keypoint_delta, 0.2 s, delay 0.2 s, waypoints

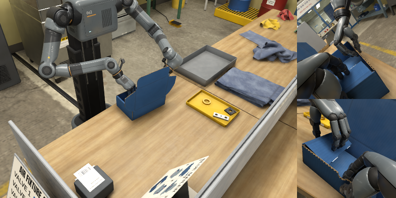R -56 929 1139, 14 97 21, 76 2 -65, 0, tips 17 40 122, 24 55 124, 6 52 124, -13 49 121. L 79 913 1162, -17 98 -14, 78 22 59, 56, tips 17 -11 123, 27 -82 124, 6 -84 125, -16 -83 121. Base. Camera 1804, 4 65 76, 100 -5 0

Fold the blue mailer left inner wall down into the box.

R500508500492499505499501499t503526488i499484493m500494497r500498499 L482516487534488527547521537t500495500i500505500m500505500r500505500 B500500500
